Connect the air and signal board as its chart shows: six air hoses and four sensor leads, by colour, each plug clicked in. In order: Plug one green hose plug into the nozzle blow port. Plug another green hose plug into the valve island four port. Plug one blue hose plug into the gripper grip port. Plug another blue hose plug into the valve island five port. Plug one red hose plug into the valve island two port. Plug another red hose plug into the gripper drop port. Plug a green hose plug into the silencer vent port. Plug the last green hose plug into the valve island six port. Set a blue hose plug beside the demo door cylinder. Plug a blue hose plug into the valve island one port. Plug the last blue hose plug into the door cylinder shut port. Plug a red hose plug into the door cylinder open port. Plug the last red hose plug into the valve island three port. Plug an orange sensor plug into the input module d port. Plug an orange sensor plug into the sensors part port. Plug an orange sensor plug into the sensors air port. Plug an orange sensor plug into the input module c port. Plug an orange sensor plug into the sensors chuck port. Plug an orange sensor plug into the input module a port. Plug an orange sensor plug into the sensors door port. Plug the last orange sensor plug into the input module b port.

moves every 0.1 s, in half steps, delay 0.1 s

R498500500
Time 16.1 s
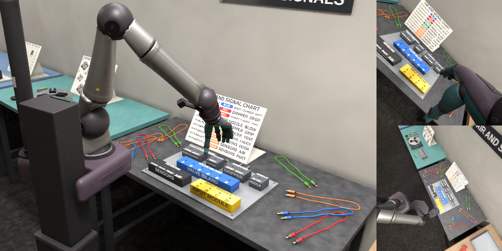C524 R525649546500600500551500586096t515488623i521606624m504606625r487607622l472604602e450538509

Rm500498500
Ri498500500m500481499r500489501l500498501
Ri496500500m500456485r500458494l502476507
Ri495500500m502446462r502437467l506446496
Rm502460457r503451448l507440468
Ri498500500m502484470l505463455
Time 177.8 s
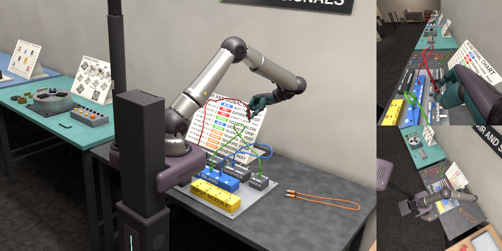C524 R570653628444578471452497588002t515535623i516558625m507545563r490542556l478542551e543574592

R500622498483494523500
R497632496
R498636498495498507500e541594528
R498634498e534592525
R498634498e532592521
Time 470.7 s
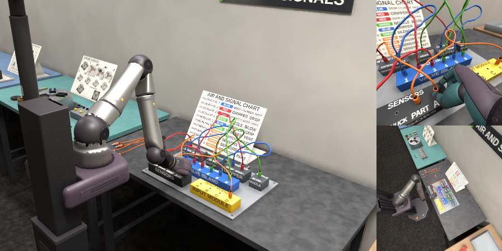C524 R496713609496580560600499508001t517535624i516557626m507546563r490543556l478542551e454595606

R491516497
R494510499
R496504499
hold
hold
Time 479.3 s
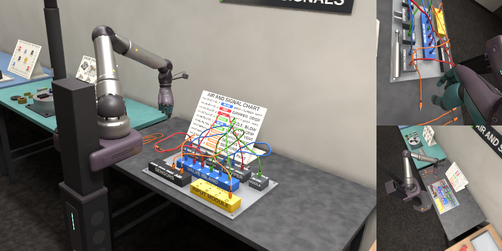C524 R477675685494596528511529405013t515527625i515567625m507543574r490540566l479538559e409575654

R477500522493542519500
R475506522493542521500
R477512522493544521500
R477526522493542521500
R477536522493542523500
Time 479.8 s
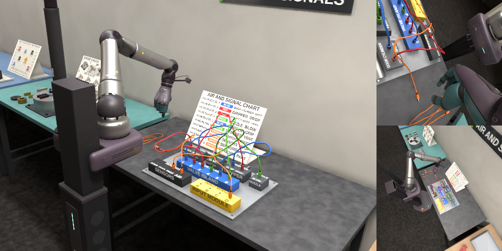C524 R472677691488596526477523405013t515527625i515567625m507543574r490540566l479538559e416580659

R475546522493542523500
R475554522496542525500
R477558522496542525500
R479562519498540527500
R480570517500540526500e549552527
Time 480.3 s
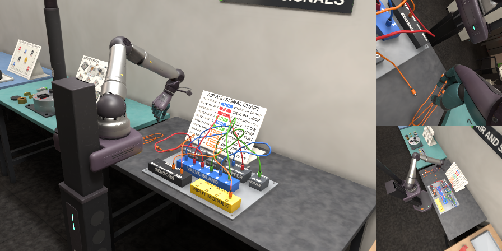C524 R467687696480594526446512417013t515527625i515567625m507543574r490540566l479538559e425588665

R482580515502540526500e549558527
R485594510502536524500
R489602506503528520500
R494598501502518512500
R498584500
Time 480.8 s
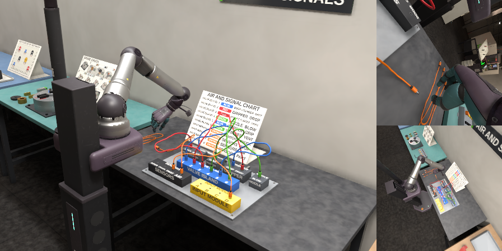C524 R463706700472590533426501433013t515527625i515567625m507543574r490540566l479538559e436601671

R500564498502504502500
R499546496
R499526496
hold
hold
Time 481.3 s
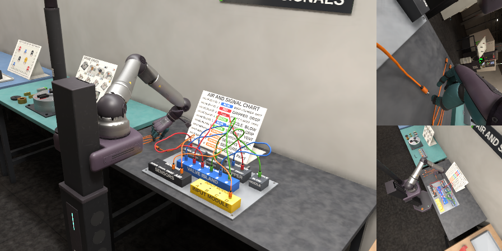C524 R463718700471589534424500435013t515527625i515567625m507543574r490540566l479538559e440609673

hold
R501512496505500505500t500502500i500499500e507518503
R503528495509500509500t501507499i501495499l500501500
R503542493514498512500t500502500i500499500
R503544495516498514500i500499500l500500501
R501542496512498512500
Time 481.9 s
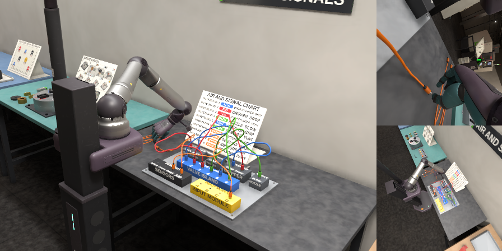C524 R463722700468587538424500435007t516531624i516564625m507543574r490540566l479539559e443613674

R501534496507500507500
R499526496
R500518498
hold
hold
